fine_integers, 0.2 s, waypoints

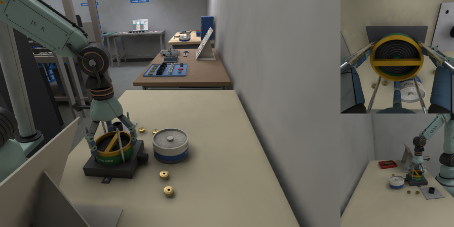R 293 56 83, -1 0 -100, 59 81 -1, 113, tips 0 -66 147, 56 32 147, -55 32 147. Base. Camera 500 -430 431, -4 88 -47, 100 2 -5
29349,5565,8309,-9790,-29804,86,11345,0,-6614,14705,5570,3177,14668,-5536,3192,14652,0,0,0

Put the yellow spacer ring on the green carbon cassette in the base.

29344,5564,8409,-9786,-29800,99,10005,0,-6465,14755,5373,3029,14718,-5338,3093,14702,-4,-20,-2
